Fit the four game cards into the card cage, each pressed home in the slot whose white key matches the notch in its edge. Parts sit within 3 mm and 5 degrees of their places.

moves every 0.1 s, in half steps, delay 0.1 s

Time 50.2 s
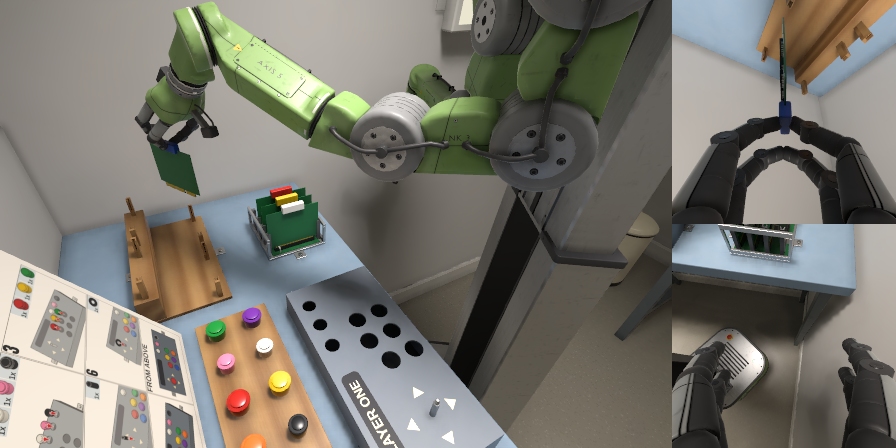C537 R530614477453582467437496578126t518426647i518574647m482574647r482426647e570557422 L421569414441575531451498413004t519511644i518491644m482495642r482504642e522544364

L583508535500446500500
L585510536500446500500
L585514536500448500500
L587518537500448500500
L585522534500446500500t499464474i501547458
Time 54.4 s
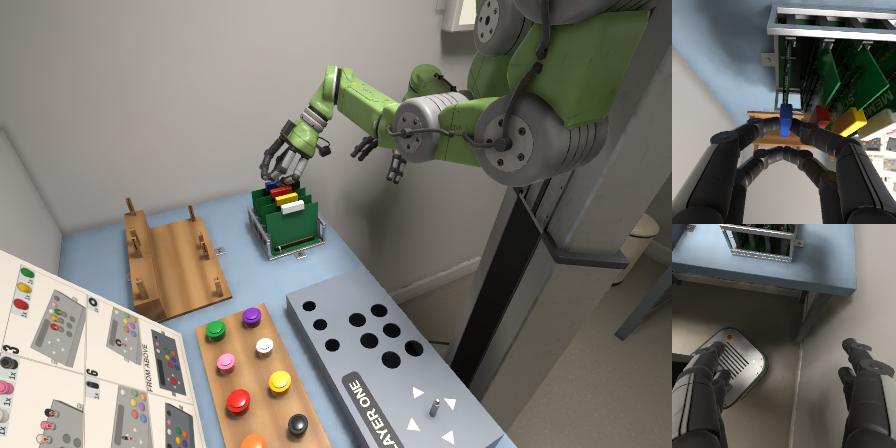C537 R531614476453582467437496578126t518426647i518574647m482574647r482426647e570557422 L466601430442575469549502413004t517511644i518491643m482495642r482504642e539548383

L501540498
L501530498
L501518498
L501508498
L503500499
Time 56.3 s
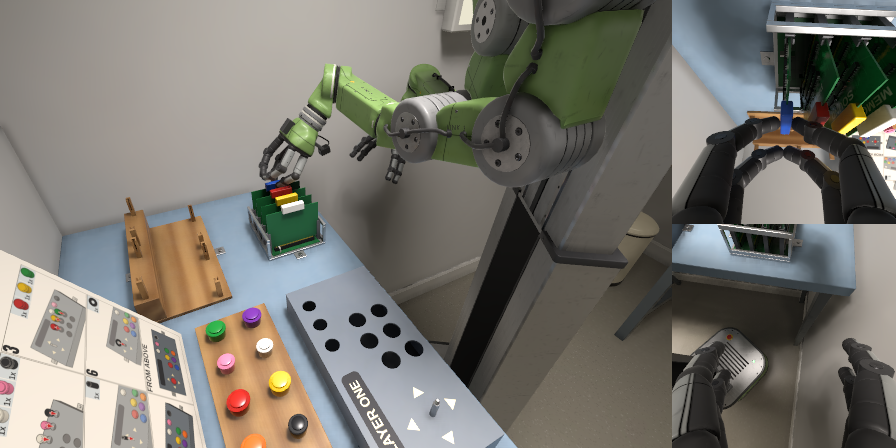C537 R530614477453582467437496578126t518426647i518574647m482574647r482426647e570557422 L466600430443576468549501413011t518515644i518488644m482492643r482507643e540548383

L515446506
L525432512t500508502i500492502m500490502r500511502
L536432519t500514502i500486502m500483503r500518503
L539440520t500512502i500487502m500483503r500518503
L536454517i500491501m500488502r500512502
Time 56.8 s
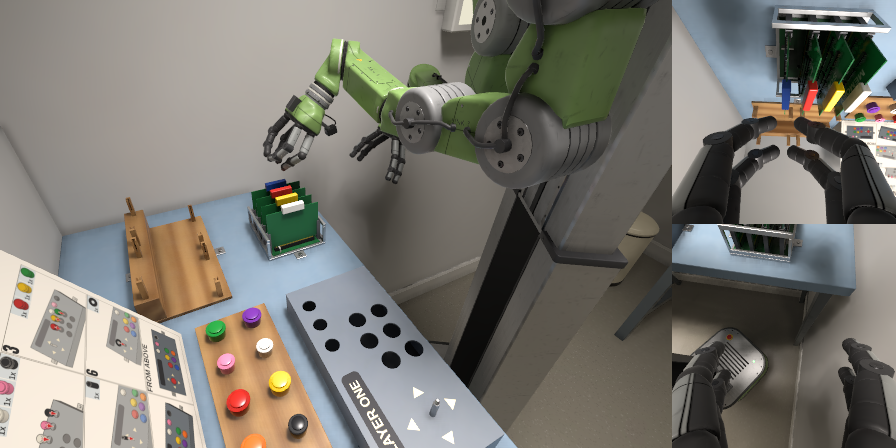C537 R530614477453582467437496578126t518426647i518574647m482574647r482426647e570557422 L470587433443576469549501413023t518521646i518482645m482485644r482515644e541544383

L529468514
L520480508
L511488504t500501500r500502500
hold
hold
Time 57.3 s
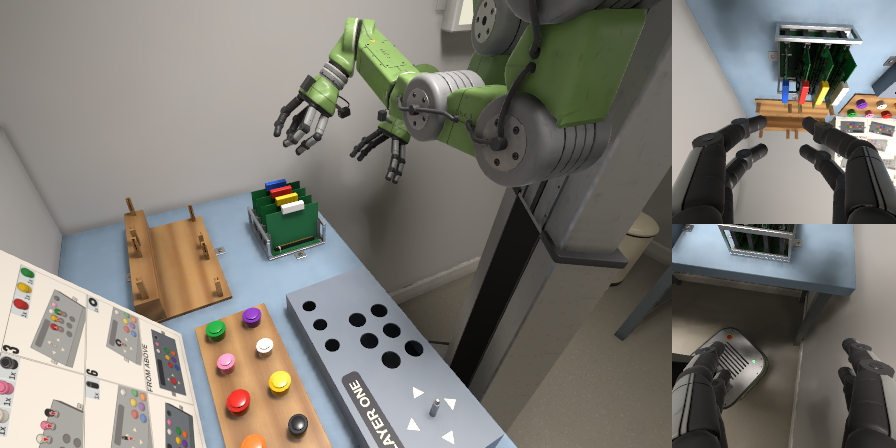C537 R530614477453582467437496578126t518426647i518574647m482574647r482426647e570557422 L477579436443576469549501413038t518528646i518473646m482473646r482527646e543540385

hold
hold
hold
L501500496
hold
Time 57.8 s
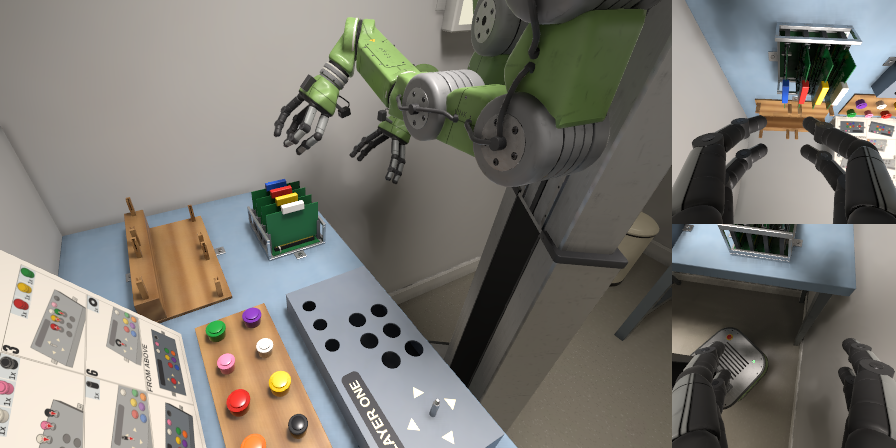C537 R530614477453582467437496578126t518426647i518574647m482574647r482426647e570557422 L477579436443576468549501413039t518528646i518473646m482473646r482528646e543540385

hold
hold
hold
hold
hold
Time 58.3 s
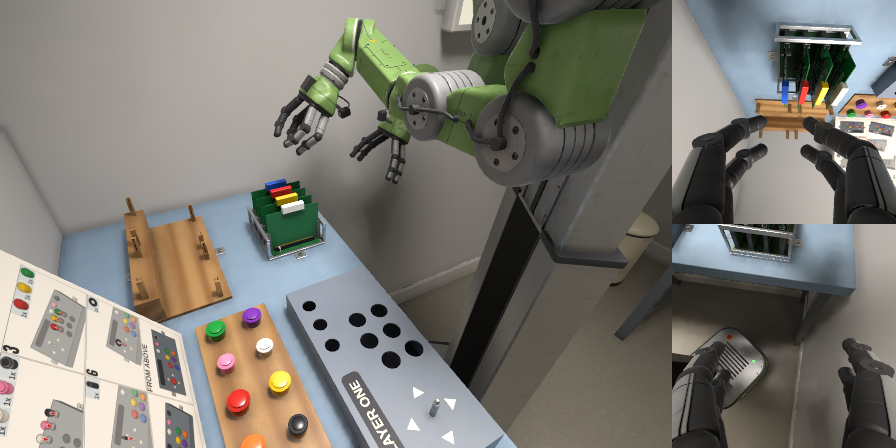C537 R530614477453582467437496578126t518426647i518574647m482574647r482426647e570557422 L477579436443576468549501413039t518528646i518473646m482473646r482528646e543540385

done
